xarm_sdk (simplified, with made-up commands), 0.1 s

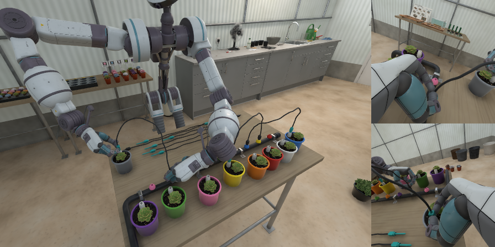R 455 -443 108, 12 72 -68, 99 -17 -1, 0, tips 27 43 133, 27 72 136, 9 56 78. L 676 -275 76, -63 -36 -68, -50 87 0, 0, tips 27 -45 134, 28 -66 136, 9 -56 79. Base. Camera 1145 -427 637, -75 37 -54, 46 89 -3
right.set_servo_cartesian([455.1, -443.2, 107.7, -179.2, -47.2, 79.7])
right.set_gripper_position(0)
right.move_thumb(26.7, 43.4, 132.9)
right.move_index(27.1, 71.9, 135.8)
right.move_middle(8.8, 55.6, 78.2)
left.set_servo_cartesian([675.9, -274.8, 75.9, 179.8, -47.0, -149.9])
left.set_gripper_position(0)
left.move_thumb(27.2, -44.9, 134.4)
left.move_index(27.7, -66.3, 136.4)
left.move_middle(9.0, -55.9, 78.7)
base.move(0.0, 0.0, 0.0)

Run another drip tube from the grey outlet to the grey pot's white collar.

right.set_servo_cartesian([455.3, -444.6, 106.8, -178.8, -47.1, 79.4])
right.move_thumb(26.7, 42.4, 132.9)
right.move_index(27.1, 72.9, 135.8)
right.move_middle(8.8, 55.5, 78.4)
left.set_servo_cartesian([675.3, -275.6, 74.9, 179.7, -47.0, -149.8])
left.move_thumb(24.2, -40.9, 131.4)
left.move_index(26.7, -74.3, 133.4)
left.move_middle(8.0, -56.9, 87.7)
base.move(0.1, 0.0, 0.0)
